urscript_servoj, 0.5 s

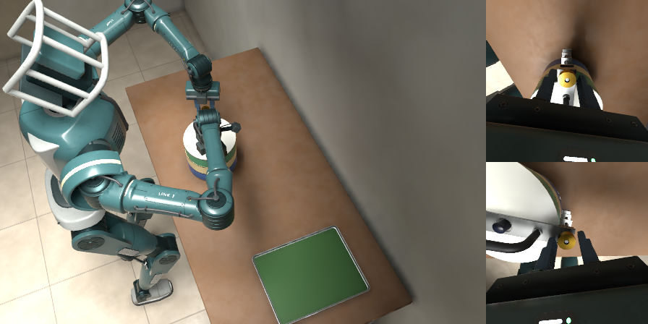R joints 91 38 -96 116 -91 86 66, 385 -118 174, -1 -1 -100, 21 -98 1, 37. L joints 97 30 -103 104 -86 79 -42, 433 89 174, 0 -1 -100, 91 -42 0, 37. Torso joints 410. Base. Camera 184 -908 1435, 19 50 -85, 93 -38 -1
servoj([1.5902, 0.6649, -1.6693, 2.0316, -1.5904, 1.4955, 1.1510]) # right
rq_move(169) # right
servoj([1.6995, 0.5229, -1.7998, 1.8126, -1.4993, 1.3787, -0.7336]) # left
rq_move(169) # left
set_torso([0.410])
set_base([0.000, 0.000, 0.0000])

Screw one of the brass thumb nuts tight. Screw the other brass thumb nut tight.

servoj([1.6001, 0.6663, -1.6799, 2.0370, -1.5930, 1.4864, 0.0927]) # right
servoj([1.7264, 0.5142, -1.8320, 1.8133, -1.4849, 1.3571, 0.3275]) # left
